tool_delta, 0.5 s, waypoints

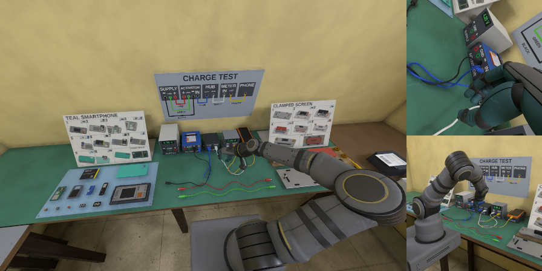R 110 594 433, -7 99 12, -84 -12 53, 17, tips 12 25 105, 20 54 106, 6 55 105. Base. Head -6 44. Camera 690, 0 70 72, 100 0 0

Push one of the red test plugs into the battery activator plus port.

R474386488508501547501t500499500i500500500m501500500 B500500500
